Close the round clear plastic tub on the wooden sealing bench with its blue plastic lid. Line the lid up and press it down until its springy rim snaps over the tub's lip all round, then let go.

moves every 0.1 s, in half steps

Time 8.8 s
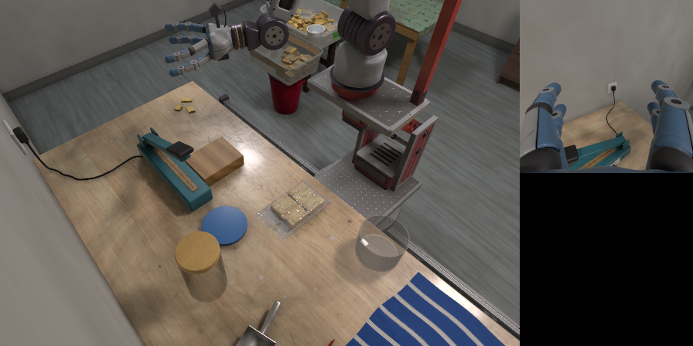C549 R443622458402506483483500599126t518426647i518574647m482574647r482426647e548538494

hold
Rt500498499i500503499m500503499r500497499
Rt500490495i500510495m500510495r500490495
Rt500481488i500520489m500520489r500480489
Rt500477483i500524484m500524484r500476484
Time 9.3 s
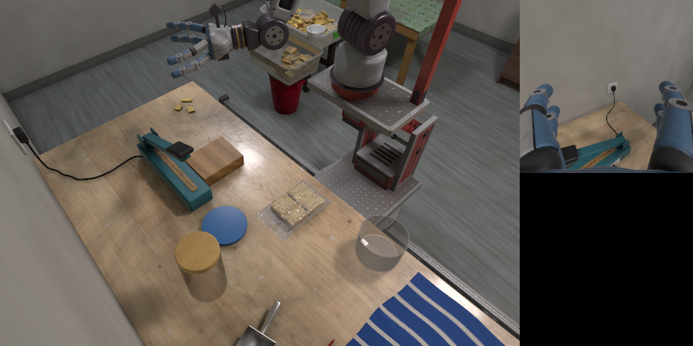C549 R443622458402506483483500599126t518413639i518587640m482587640r482413640e548538494

Rt500481485i500520486m500520486r500480486
Rt500490491
hold
Rt500500499
hold
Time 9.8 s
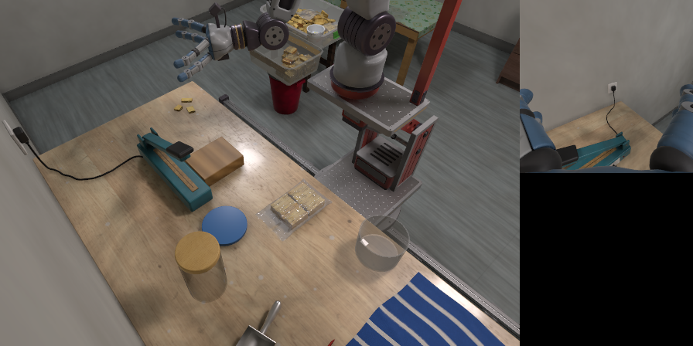C549 R443622458402506483483500599126t518399627i518602629m482602629r482398629e548538494

R504506489501498498500t500504503i500496502m500496502r500504502
R510516474501492496500t500503502i500496503m500496503r500504503
R519530454503486493500t500508506i500487509m500487509r500513509
R525542437504482491500t500502502i500499501m500499501r500501501
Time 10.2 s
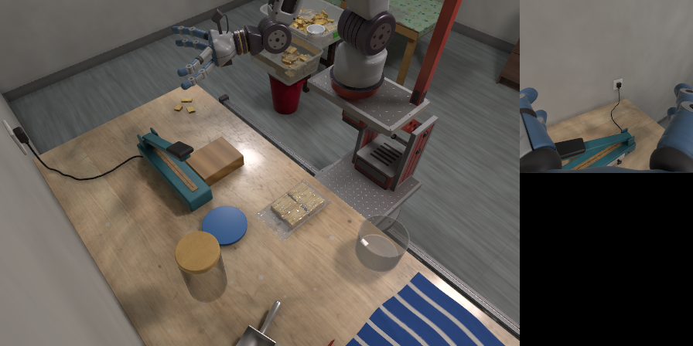C549 R445626452403510477477500597126t518405631i518595634m482595634r482405634e547539492

R531550424504478489500t500504504i500497501m500497501r500503501
R534556421505478487500t500505505i500497501m500497501r500503501
R536560422508476486500t500509508i500492505m500492505r500508505
R539562421508476486500t500505504i500491506m500491506r500509506
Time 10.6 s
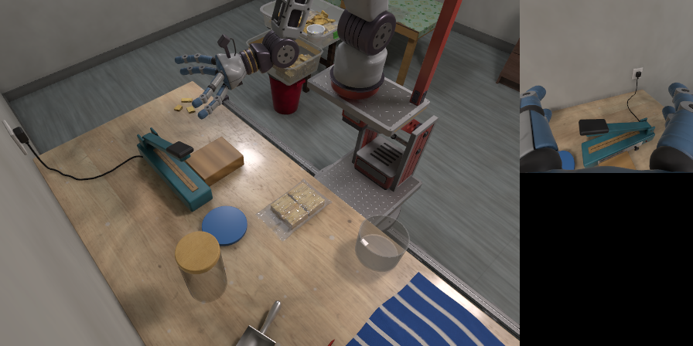C549 R453638435409519464462498593126t518411638i518590637m482590637r482410637e543541485

R539564425506476485500t500505504i500497502m500497502r500503502
R543566427505478487500i500497502m500497502r500503502
R543570431508478486500t500506503i500492504m500492504r500508504
R544572434510478487500t500509503i500486506m500486506r500514506
